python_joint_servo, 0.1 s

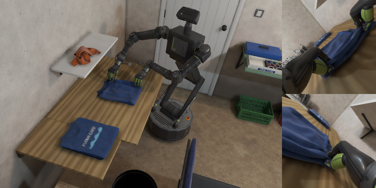R joints 51 58 -69 86 46 -19 26, 606 -307 38, 36 9 -93, 87 32 37, 3, tips 14 33 125, 22 51 126, 3 52 126, -13 49 122, -27 49 109. L joints 58 -6 -92 84 -2 -96 96, 491 -122 39, 39 5 -92, -92 -11 -39, 1, tips 17 -37 124, 21 -53 127, 6 -51 126, -13 -47 122, -28 -49 109. Torso joints 412. Base. Camera 1676 1001 1327, -57 -51 -65, -71 70 7
right.servo_j([0.888, 1.019, -1.206, 1.510, 0.803, -0.331, 0.447])
right.gripper.move(0.003)
right.move_thumb(0.014, 0.033, 0.125)
right.move_index(0.022, 0.051, 0.126)
right.move_middle(0.003, 0.052, 0.126)
right.move_ring(-0.013, 0.049, 0.122)
right.move_little(-0.027, 0.049, 0.109)
left.servo_j([1.004, -0.101, -1.610, 1.463, -0.033, -1.668, 1.669])
left.gripper.move(0.001)
left.move_thumb(0.017, -0.037, 0.124)
left.move_index(0.021, -0.053, 0.127)
left.move_middle(0.006, -0.051, 0.126)
left.move_ring(-0.013, -0.047, 0.122)
left.move_little(-0.028, -0.049, 0.109)
torso.move(0.412)
base.move(0.000, 0.000, 0.000)

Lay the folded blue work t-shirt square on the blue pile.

right.servo_j([0.931, 1.011, -1.214, 1.513, 0.835, -0.364, 0.429])
right.gripper.move(0.000)
right.move_thumb(0.021, 0.080, 0.098)
right.move_index(0.018, 0.024, 0.111)
right.move_middle(0.005, 0.037, 0.118)
right.move_ring(-0.012, 0.047, 0.122)
right.move_little(-0.027, 0.050, 0.109)
left.servo_j([1.029, -0.087, -1.581, 1.485, -0.014, -1.674, 1.639])
left.gripper.move(0.000)
left.move_thumb(0.022, -0.081, 0.097)
left.move_index(0.018, -0.025, 0.112)
left.move_middle(0.005, -0.037, 0.118)
left.move_little(-0.027, -0.049, 0.109)
